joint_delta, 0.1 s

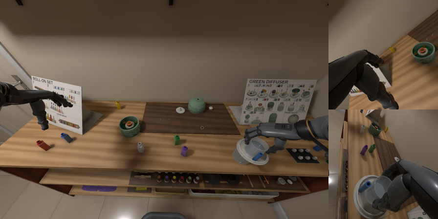R joints -29 63 37 133 98 -79 -31, 381 -375 182, -1 0 -100, 63 77 -1, 54, tips 17 10 124, 27 81 125, 6 81 125, -14 43 57. L joints -6 57 37 135 67 -99 20, 427 428 292, -1 1 -100, -100 0 1, 96, tips 17 13 122, 29 -106 123, 6 -107 125, -18 -107 121. Torso joints 703. Base. Head 2 43. Camera 133 2 603, 73 2 -68, 3 -100 0

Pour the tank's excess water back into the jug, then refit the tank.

R500500501500501500501485t501525496i500488499m499487497r500500500 B500500500
